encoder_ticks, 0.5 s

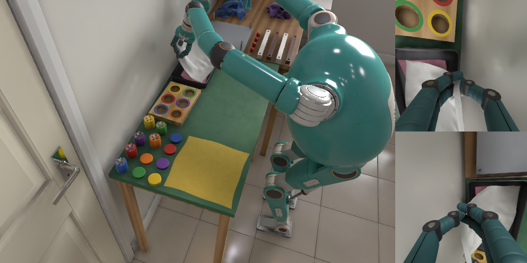R joints 102 72 -59 84 82 -84 -145, 653 -307 168, 33 0 -94, -94 -1 -33, 0, tips 0 0 144, 12 1 146, -12 3 146. L joints 124 12 -79 43 81 -81 -122, 652 -109 130, 33 0 -94, 94 0 33, 0, tips 0 0 143, 12 -4 147, -12 -4 147. Torso joints 387. Base. Camera 181 1010 1009, 21 -62 -76, -94 -33 1
3210,2866,1375,3000,2978,1088,399,0,0,0,144,12,1,146,-12,3,146,3464,2187,1153,2536,2969,1129,664,0,0,0,143,12,-4,147,-12,-4,147,387,0,0,2048

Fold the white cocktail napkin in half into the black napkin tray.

3214,2866,1377,2999,2979,1083,399,0,0,29,122,12,-23,130,-12,-21,131,3466,2187,1155,2536,2970,1126,663,0,0,-27,124,12,21,132,-12,23,130,387,0,0,2048
